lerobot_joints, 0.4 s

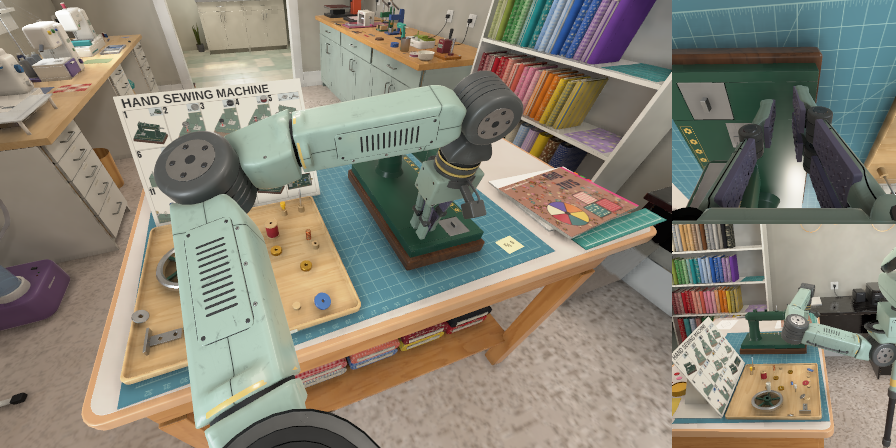R joints -13 107 74 110 78 100 80, 568 -314 103, 17 -1 -98, 1 100 -1, 16. Torso joints 615. Base. Head -17 43. Camera 235 -24 480, 70 -22 -68, -30 -96 0
{"j1.pos": -12.5, "j2.pos": 106.8, "j3.pos": 73.6, "j4.pos": 110.4, "j5.pos": 78.4, "j6.pos": 100.1, "j7.pos": 80.1, "grip.pos": 13, "t1.pos": 615.5, "forward.pos": 0.0, "left.pos": 0.0, "turn_left.pos": 0.0, "pan.pos": -17.2, "tilt.pos": 43.1}

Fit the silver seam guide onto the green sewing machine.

{"j1.pos": -31.0, "j2.pos": 105.7, "j3.pos": 69.0, "j4.pos": 124.7, "j5.pos": 74.7, "j6.pos": 98.6, "j7.pos": 83.3, "grip.pos": 13, "t1.pos": 616.6, "forward.pos": 0.0, "left.pos": 0.0, "turn_left.pos": 0.0, "pan.pos": -17.2, "tilt.pos": 43.1}
